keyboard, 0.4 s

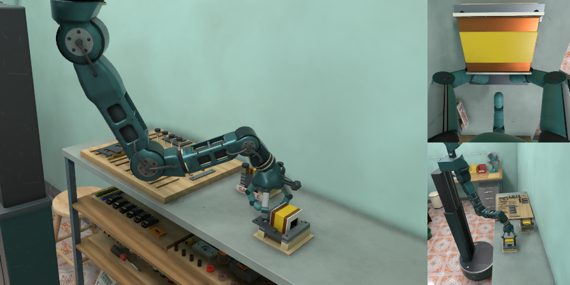R 185 616 1034, 5 100 -3, -96 4 -29, 42, tips 0 -28 136, 25 15 137, -25 15 137. Base. Camera 665, 2 36 93, 100 -5 0

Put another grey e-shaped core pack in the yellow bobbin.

> a22 w19 i1 q1 j2 x1 middle -1 0 -1
